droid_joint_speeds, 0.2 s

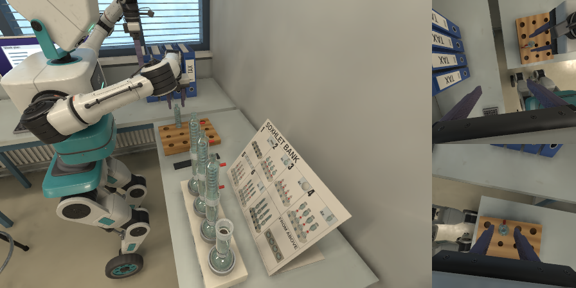R joints 105 -1 -100 79 -69 70 -15, 429 137 165, -1 24 -97, 100 4 0, 56. L joints 137 67 -94 117 -53 115 -122, 300 300 352, 0 0 -100, 0 -100 0, 128. Torso joints 324. Base. Camera 322 -805 672, 25 73 -63, 95 -31 2

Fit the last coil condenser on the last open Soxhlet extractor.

[-0.17, -0.01, -0.14, 0.05, -0.15, -0.18, 0.03, 0.56, 0.00, 0.00, 0.00, 0.00, 0.00, 0.00, 0.00, 0.00, 0.000, 0.000, 0.000, 0.00]
